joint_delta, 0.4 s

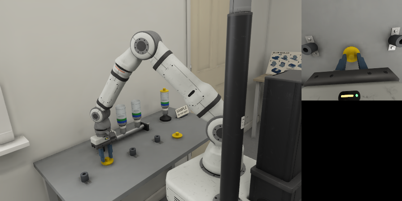R joints -33 38 107 0 35 25, 493 283 30, 0 -1 -100, -14 99 -1, 32. Torso joints 476. Base. Camera -382 613 585, 78 -54 -30, -58 -81 -6

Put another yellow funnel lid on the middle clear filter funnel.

R500505500500494500500 B500500500
